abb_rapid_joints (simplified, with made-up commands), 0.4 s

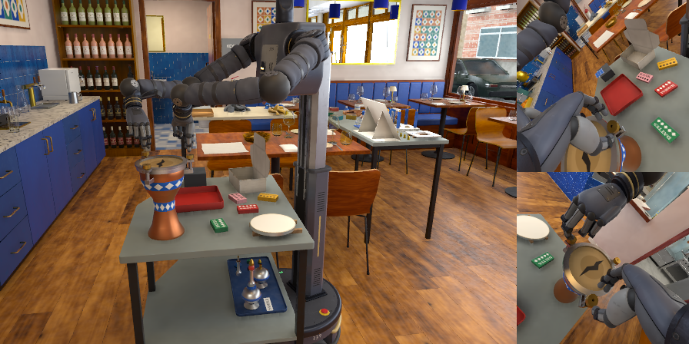R joints 57 10 -43 53 73 -80 -65, 622 -41 328, 0 0 -100, 0 100 0, 35, tips 15 22 124, 24 72 125, 6 72 125, -10 40 66, -21 39 59. L joints 66 35 -80 87 104 -66 -65, 489 77 328, 0 0 -100, 30 95 0, 35, tips 15 -22 124, 24 -72 125, 6 -72 125, -10 -40 66, -21 -39 59. Torso joints 930. Base. Camera 921 1419 666, -45 -84 -30, -88 47 0
T_ROB_R: MoveAbsJ [56.8,10.1,-43.2,53.4,73.4,-80.1,-65.1], v10, fine, tool0;
T_ROB_R: g_MoveTo 35.4;
T_ROB_R: Set_thumb [15.0,21.8,124.0];
T_ROB_R: Set_index [23.6,72.3,125.2];
T_ROB_R: Set_middle [6.0,72.0,124.9];
T_ROB_R: Set_ring [-10.0,40.0,66.4];
T_ROB_R: Set_little [-21.0,39.0,59.2];
T_ROB_L: MoveAbsJ [65.6,35.5,-79.9,87.5,103.8,-66.1,-65.2], v10, fine, tool0;
T_ROB_L: g_MoveTo 35.3;
T_ROB_L: Set_thumb [15.0,-21.9,124.0];
T_ROB_L: Set_index [23.8,-72.4,124.9];
T_ROB_L: Set_middle [6.0,-71.9,124.8];
T_ROB_L: Set_ring [-10.1,-40.1,66.5];
T_ROB_L: Set_little [-21.0,-39.0,59.3];
Set_torso [930.2];
Set_base [0.0,0.0,0.0];

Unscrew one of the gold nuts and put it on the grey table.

T_ROB_R: MoveAbsJ [55.8,9.7,-43.3,51.6,73.1,-78.8,-66.9], v50, fine, tool0;
T_ROB_R: g_MoveTo 35.6;
T_ROB_R: Set_thumb [15.1,21.5,124.0];
T_ROB_R: Set_index [23.3,72.4,124.9];
T_ROB_R: Set_middle [6.0,72.2,124.9];
T_ROB_R: Set_ring [-10.1,40.1,66.6];
T_ROB_R: Set_little [-20.6,39.0,59.1];
T_ROB_L: MoveAbsJ [63.9,35.0,-80.2,86.5,102.8,-64.9,-66.2], v50, fine, tool0;
T_ROB_L: g_MoveTo 35.6;
T_ROB_L: Set_thumb [15.1,-21.5,124.0];
T_ROB_L: Set_middle [6.0,-72.1,124.9];
T_ROB_L: Set_ring [-10.1,-40.2,66.7];
T_ROB_L: Set_little [-20.7,-39.0,59.1];
